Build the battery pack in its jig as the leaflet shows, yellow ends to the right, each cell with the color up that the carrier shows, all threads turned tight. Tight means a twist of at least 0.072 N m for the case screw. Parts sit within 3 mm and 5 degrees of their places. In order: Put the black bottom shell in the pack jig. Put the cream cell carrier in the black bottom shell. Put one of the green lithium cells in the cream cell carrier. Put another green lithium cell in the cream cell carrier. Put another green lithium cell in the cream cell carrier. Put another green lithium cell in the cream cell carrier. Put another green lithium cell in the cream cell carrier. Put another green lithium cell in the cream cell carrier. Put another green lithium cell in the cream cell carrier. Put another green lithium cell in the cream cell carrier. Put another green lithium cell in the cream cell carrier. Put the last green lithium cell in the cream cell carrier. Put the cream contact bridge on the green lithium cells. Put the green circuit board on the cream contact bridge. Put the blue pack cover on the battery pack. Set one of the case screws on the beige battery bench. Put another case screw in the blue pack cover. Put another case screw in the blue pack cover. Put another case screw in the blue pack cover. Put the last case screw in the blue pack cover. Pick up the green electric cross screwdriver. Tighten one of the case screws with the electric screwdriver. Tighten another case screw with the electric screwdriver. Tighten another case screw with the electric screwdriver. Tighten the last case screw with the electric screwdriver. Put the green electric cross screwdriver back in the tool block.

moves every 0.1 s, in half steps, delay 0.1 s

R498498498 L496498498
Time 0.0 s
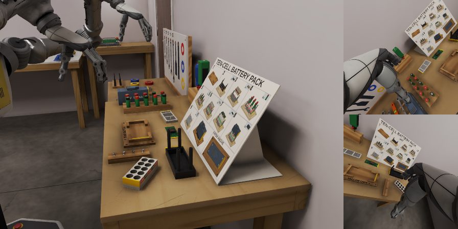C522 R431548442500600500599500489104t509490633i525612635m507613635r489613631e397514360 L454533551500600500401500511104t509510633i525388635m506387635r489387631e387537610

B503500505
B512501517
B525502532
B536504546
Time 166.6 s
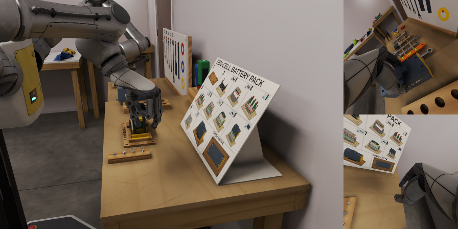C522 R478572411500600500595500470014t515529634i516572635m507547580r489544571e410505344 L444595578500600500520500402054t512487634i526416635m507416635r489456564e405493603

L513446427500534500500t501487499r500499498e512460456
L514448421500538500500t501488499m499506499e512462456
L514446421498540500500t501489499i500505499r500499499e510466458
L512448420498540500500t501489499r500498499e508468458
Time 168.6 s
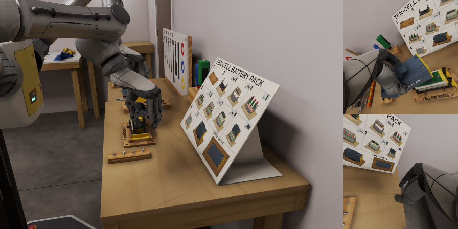C522 R478572410500600500595500470014t515529634i516572635m507547580r489544571e410505344 L460568497500600501409500460055t512487634i526416635m507416635r489453560e420476561

L508532450498526498500t500485499
L503530470498516498500t500485499e519518477
Lt500485499
Lt500486498
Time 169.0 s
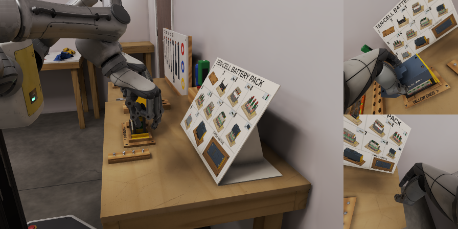C522 R479572410500600500595500470014t515529634i516572635m507547580r489544571e410505344 L462575485500600501402500479054t512487634i526416635m507416635r489453560e425480554

L496498504500500500500t500486498i500507499
L498498502t500485498
Lt500486499
Lt500486499
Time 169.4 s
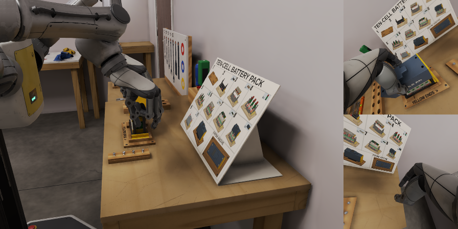C522 R478572411500600500595500470014t515529634i516572635m507547580r489544571e410505344 L462575486500600501402500479054t512487634i526417635m507416635r489453560e425480554

Lt500486499
L496500502t500486499i499506500
L498508502t500485499
L500514504t500485499
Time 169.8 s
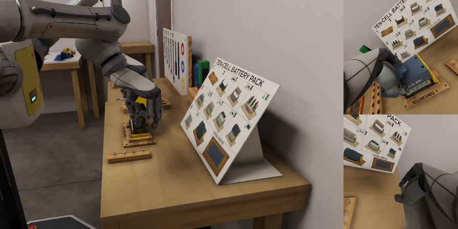C522 R478572410500600500595500470014t515529634i516572635m507547580r489544571e410505344 L462575485500600501402500479055t512487634i526416636m507416635r489453560e425481554

L502510504t500486499m500507499
Lt500487499
Lt500487499
L496498502t500488499
L496500500t500488499i500505499m500506499
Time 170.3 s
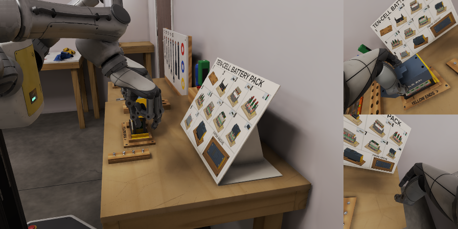C522 R478572410500600500595500470014t515529634i516572635m507547580r489544571e410505344 L463577486499600501402500479055t512487634i526416636m507416636r489453560e426481554

L498506500t500488499
L498512502t500489499
L498516504t500488499
L496516504t500487498
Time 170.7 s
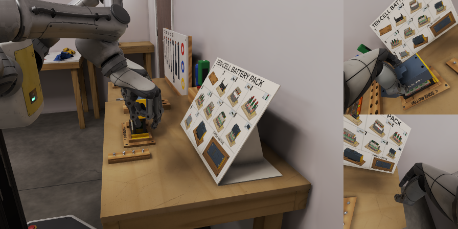C522 R478572410500600500595500470014t515529634i516572635m507547580r489544571e410505344 L463579486500600501402500479055t512487634i526416636m507416636r489453560e427483553

Lt500487498i499506499
Lt500488498m499507498
Lt500488499
Lt500488499
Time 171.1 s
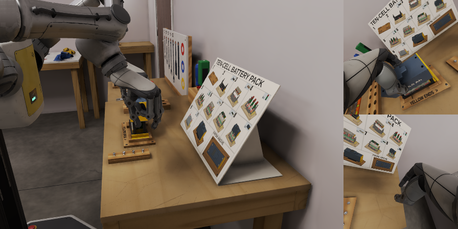C522 R478572410500600500595500470014t515529634i516572635m507547580r489544571e410505344 L463581486499600501402500479055t512487634i526416635m507416636r489453560e428483553

L498502502t501487499
L498514500t501485499
L496530500502500498500t501485499
L494536500504500498500t501485499
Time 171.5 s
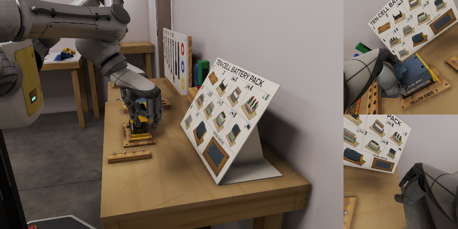C522 R478572410500600500595500470014t515529634i516572635m507547580r489544571e410505344 L463582486500600501402500479055t512487634i526417635m507417635r489453560e428484552

L494534500t501486499
L494522500t501486499
L492510502t500486499
L494502502t500486499
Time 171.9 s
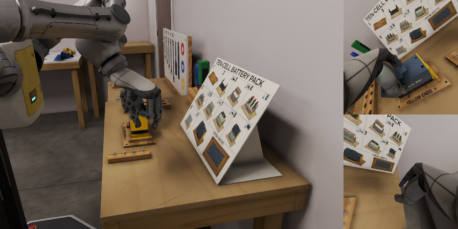C522 R479572410500600500595500470014t515529634i516572635m507547580r489544571e410505344 L462589485500600503402501479055t512487634i526416635m507416635r489453560e431488549

L496500502t500486499
L502500502t500486499
L506500502t500485499
L506500502t500485499
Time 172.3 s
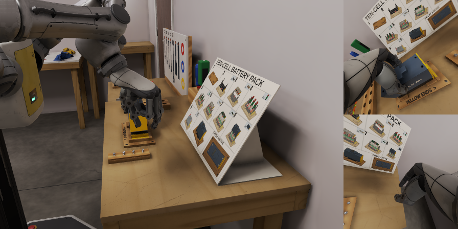C522 R478572410500600500595500470014t515529634i516572635m507547580r489544571e410505344 L462590486500600503402501479055t512487634i526416635m507416635r489453560e431488549

L500502502t500485498i499507499
L496502502t500485498
L494502502t500485498m500507498
L494504502t500485498
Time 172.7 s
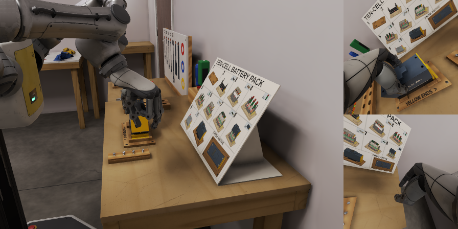C522 R478572410500600500595500470014t515529634i516572635m507547580r489544571e410505344 L463591486500600503402501479054t512487634i525416635m507416635r489453560e432489549

L494506500t500485499
L496506500t500486499m500507499
L498506502t500486499
L498502502t500485499
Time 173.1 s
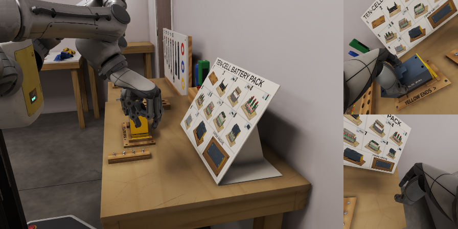C522 R478572410500600500595500470014t515529634i516572635m507547580r489544571e410505344 L462592486500600503402501479054t512487634i525417635m507416635r489453560e432490548

Lt500485498
Lt500485498
Lt500486498
Lt500486499i500506500
Rt499496501i499505502 Lt500486499
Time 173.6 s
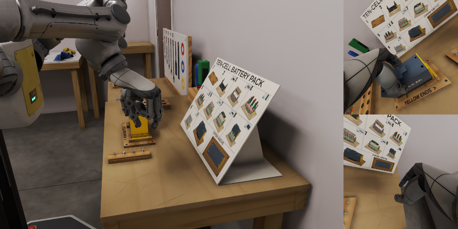C522 R478572410500600500595500470014t515529634i516572635m507547580r489544571e410505344 L462593486500600503402501479055t512487634i526416635m507416636r489453560e432490548

Rt497484503i499518503 Lt500486499
Rt495474502i499530501 Lt500486498
Rt495470499i500530498 Lt500486498
Rt496475496i501523496 Lt500486499
Lt500486499i499507499
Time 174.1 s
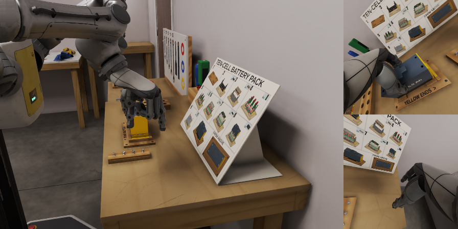C522 R478572410500600500595500470059t510501636i515604636m507547580r489544571e410505344 L462593486500600503402501479054t512487634i526416636m507416636r489453560e432490548

Lt500486499
Lt500486499
Lt500486498
Lt500487499i500506499
Lt500487499
Lt500488499
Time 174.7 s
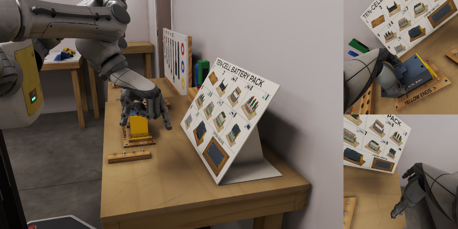C522 R478572410500600500595500470074t509490633i516612634m507547580r489544571e410505344 L462593486500600503402501479055t512487634i526416636m507416636r489453560e432490548

Lt500488499i499505499
Lt500488499
Lt500487499
Rt500503501i500496501 Lt500488499m500506499
Rt501506501i500491502 Lt500495500i500502500m500503500
Rt501509501i500488501 Lt500501500i501500500m500499500
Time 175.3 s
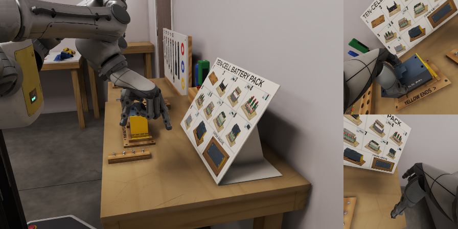C522 R478572410500600500595500470072t509491633i516610635m507547580r489544571e410505344 L462593486500600503402501479055t512487634i526416635m507416636r489453560e432490548

Rt502511500i500488500 Li500499500
Rt501509500i500490499 Lt500501500
Rt501509499i500490495 Li500499500m500499500
Rt502509496i500490492 Lt500502500i500498500m500498500
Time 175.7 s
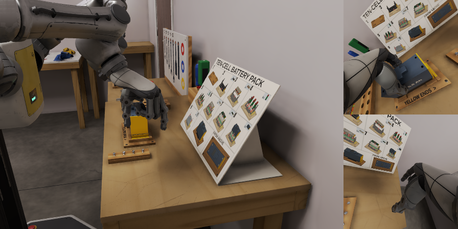C522 R478572410500600500595500470053t511502634i516596635m507547580r489544571e410505344 L462593486500600503402501479058t512489634i526415635m507415636r489453560e432490548

Rt502510492i500490489 Lt499505500i500494500m500494500r500501502
Rt503510489i501491492 Lt499505500i500492500m500492500r500502505
Rt502510491i501490496 Lt500503500r500501506
Rt502510495i501490499 Lt500499500r500501506
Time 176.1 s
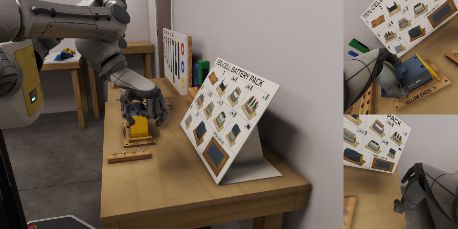C522 R478572410500600500595500470032t514516625i517582624m507547580r489544571e410505344 L462592486500600503402501479069t511493634i526408635m507408636r489455563e432490548

Rt501508498i501489500 Lm500499499r500501505
Rt501506500i501489500 Lr500502504
Rt501504500i501495500 Lr500501503
Rt501504500i501496500
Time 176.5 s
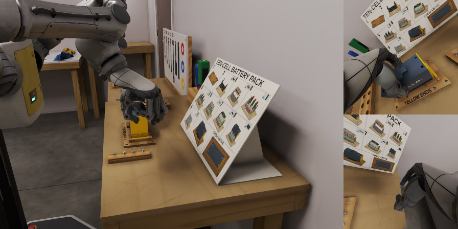C522 R478572410500600500595500470016t516525622i518569624m507547580r489544571e410505344 L462592486500600503402501479070t512492634i526407635m507406635r489456570e432490548

Rt501506500i500498500 Lr500500501
Rt501504500
Rt501504500
Rt501504500
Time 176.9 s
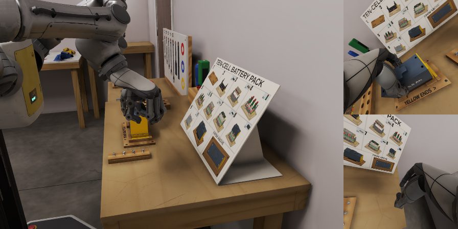C522 R478572410500600500595500470010t516531622i518566624m507547580r489544571e410505344 L462592486500600503402501479069t512492634i526407635m507406635r489456571e432490548

Rt501504500
Rt500501500i500498499
Ri500499500
Rt500499500
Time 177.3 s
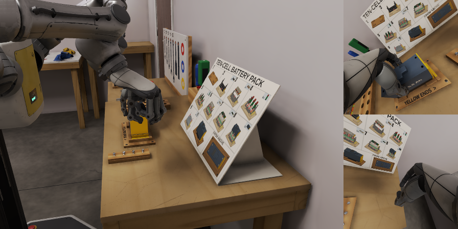C522 R478572410500600500595500470006t517534622i518565623m507547580r489544571e410505344 L462592486500600503402501479069t512492634i526407635m507406635r489456571e432490548

Rt500503499i500497499m500500499r500500499 L498484502e492488496
Rt500507498i501494497m500500497r500500497 L498464502e486478503
Rt500507498i501493497m500500496 L498446504
Rt500499501i500503501m500500502r500500501 L498436510
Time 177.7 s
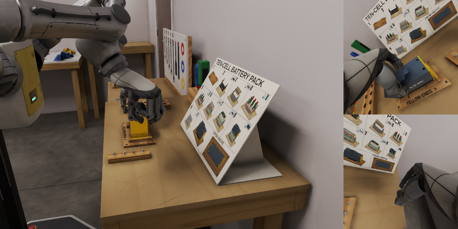C522 R479572410500600500595500470001t518538621i519562622m507547578r489544569e410505344 L462588486500600503402501479069t512492634i526407635m507406635r489456571e431487548

Rm500500502 L497422524
L496410540
Ri499502501m500500501 L498418548
L498434550
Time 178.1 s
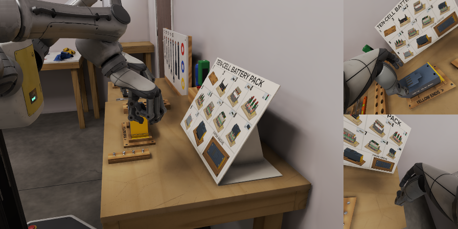C522 R478572410500600500595500470005t517536622i519566623m507547579r489544571e410505344 L462570492501600503402501479069t512492634i526407635m507406635r489456571e421477561

L500448550
L504454550
R498500504 L517452559e464492554
R496504508498502500500 L535446570
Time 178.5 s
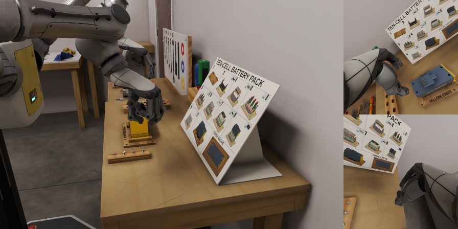C522 R478572411500600500595500470005t517535622i518566624m507547580r489544571e410505344 L464559503500600503402501479069t512492634i526407635m507406635r489456571e413475573

R493510518494506502500 L553446574
R493518528490508504500 L569452571
R492526534488510503500 L581460566
R490532538486510505500 L588466558
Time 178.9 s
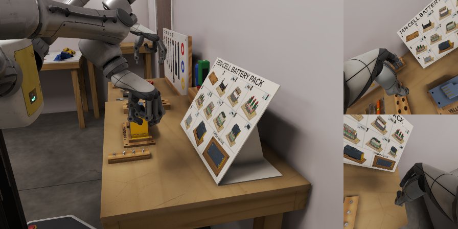C522 R477576415498600494594500465005t517535622i518566624m507547580r489544571e420502350 L478549518500600503402500479069t512492634i526407635m507406635r489456571e409478584

R488536542486512505500 L588470554e514520509
R488538544484514507500 L588470552
R488538546484514507500 L588470554
R488538548484512507500 L588470554500498496500
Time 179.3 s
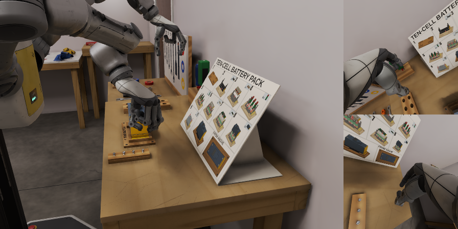C522 R475583422493599485590500457005t517535622i518566624m507547580r489544571e433499361 L494544527499600503402500479069t512492634i526407635m507406635r489456571e411481586

R488540548484512509500 L590472554
R488540546484514509500e574510597 L590472552
R488540546486514509500e566514597 L590470550
R488538546486512509500 L588470550
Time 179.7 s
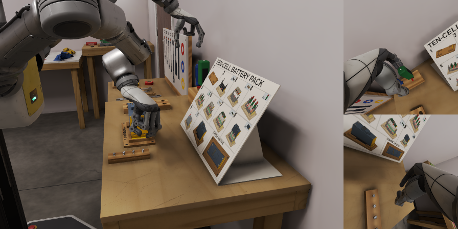C522 R473592431485596475586499449005t517535622i518566624m507547580r489544571e449500380 L514538539500600503402500478069t512492634i526407635m507406635r489456571e417487584

R488534540488512509500 L576474543
R490530536488510507500 L563480535
R493528530490510506500 L537486520
R493524526492508506500
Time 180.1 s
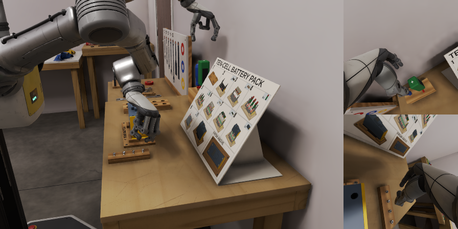C522 R471600440477591467581499441005t517535622i518566624m507547580r489544571e461506400 L530533548500600502402500478069t512492634i526407635m507406635r489456571e426493577

R493516518496506504500 L498496498
hold
R496498502500500500500
hold
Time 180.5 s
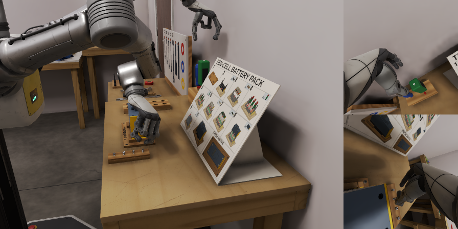C522 R470602442474590465579499439005t517535622i518566624m507547580r489544571e463508404 L530533548501600503402501478069t512492634i526407635m507406635r489456571e426493577

R498498500
hold
R498504500
R498516498
R498526498
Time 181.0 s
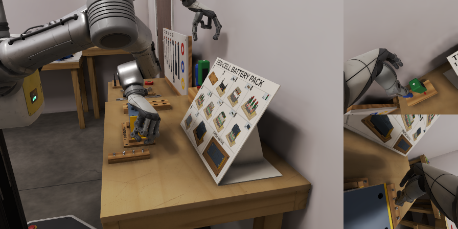C522 R470603442474590465579499439005t517535622i518566624m507547580r489544571e463509404 L530533548501600503402501478069t512492634i526407635m507406635r489456571e426493577

R498526500
R498518500
R498508500
R498504500
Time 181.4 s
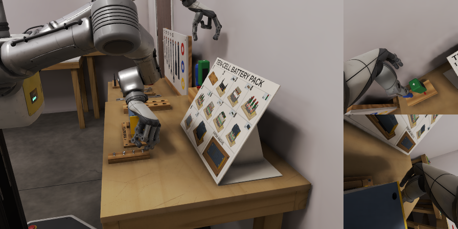C522 R470608442474590465579499439005t517535622i518566624m507547580r489544571e465512405 L530533548501600503402501478069t512492634i526407635m507406635r489456571e426493577

hold
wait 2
Rt500502500i500497500
Rt501504500i501495500
Ri501495500
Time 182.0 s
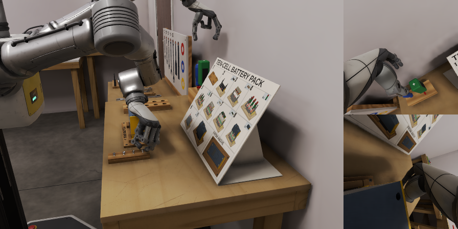C522 R470608442474590465579499439004t517536622i518565624m507547580r489544571e465512405 L530533548501600503402501478069t512492634i526407635m507406635r489456571e426493577

Rt501504500i501495500
Rt500504500i500495500
Rt500504501i500495500
Rt500501501i500498500
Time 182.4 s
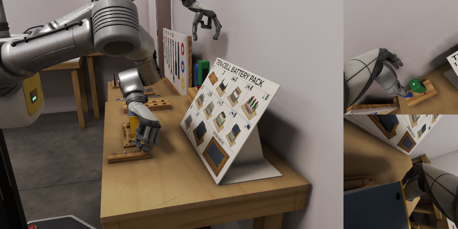C522 R470608442474590465579499439000t518541622i519559624m507547580r489544571e465512405 L530533548501600503402501478069t512492634i526407635m507406635r489456571e426493577

Rt500502499i500498498m500500499r500500499
Rm500500497r500500498
R498498500t501505498i501496499r500500497
R498496500m500500497r500500497
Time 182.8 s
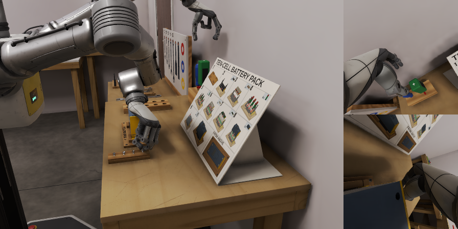C522 R470608442474590465579499439000t518541623i519558623m507547578r489544570e465512405 L530533548501600503402501478069t512492634i526407635m507406635r489456571e426493577

Rm500500497
R496496500
R496496500
R498494500
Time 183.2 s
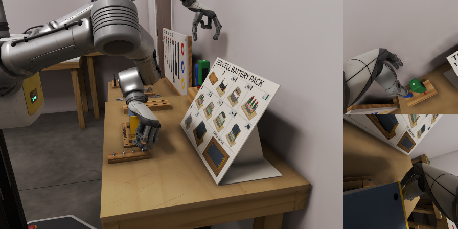C522 R470607442474590465579499439000t518542622i520558625m507547575r489544567e465512405 L530533548501600503402501478069t512492634i526407635m507406635r489456571e426493577

R498490500
R498486502
R498476506
R497464516500496500500
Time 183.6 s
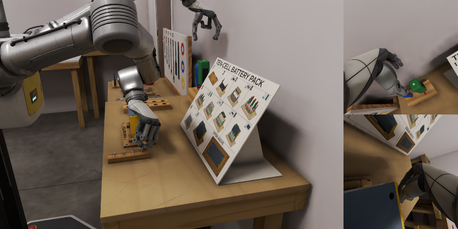C522 R470606442474590465579499439000t518542622i520558625m507547575r489544567e464511405 L530533548501600503402501478069t512492634i526407635m507406635r489456571e426493577

R496446534500492498500e491458526
R496434552500490496500e486438549
R493426568500488494500e485438557
R493426576502486494500e486448555 L496498502500500500500
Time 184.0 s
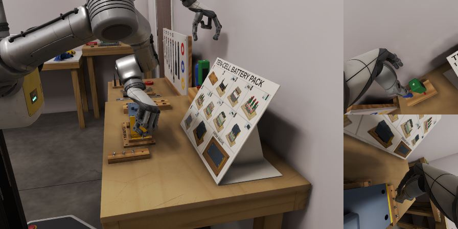C522 R470594450478591464583498444000t518542622i520558625m507547575r489544567e461499413 L530533548501600503402501478069t512492634i526407635m507406635r489456571e426493577

R494432582502482494500e485454559
R494444588502482494500e479448577
R492460594502480492500e480458585
R492474600502480492500e486480585
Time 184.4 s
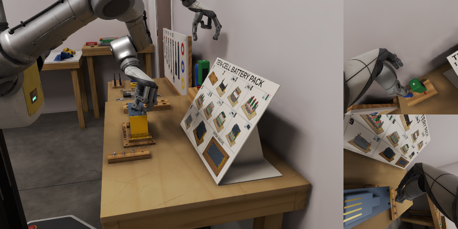C522 R470581468486592463589495455000t518542622i520558625m507547575r489544567e457489428 L530533548500600503402501478069t512492634i526407635m507406635r489456571e426493577

R493490602504478492500
R494504596504480492500
R495510578504482492500
R496512556504488494500
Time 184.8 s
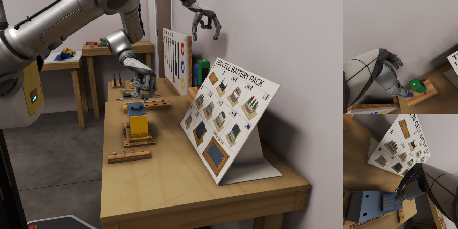C522 R469579486496593463594491467000t518542622i520558625m507547575r489544567e456489441 L530533548501600503402501478069t512492634i526407635m507406635r489456571e426493577

R497508528
hold
hold
R498498496
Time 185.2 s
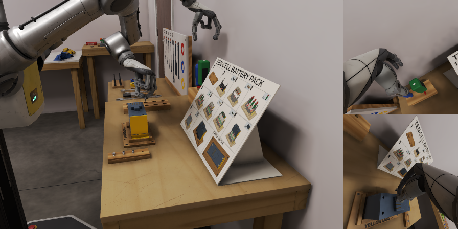C522 R469581494500593464595489471000t518542622i520558625m507547575r489544567e455490447 L530533548501600503402501478069t512492634i526407635m507406635r489456571e426493577

hold
hold
R488500507504498496500
R473502521510498490500
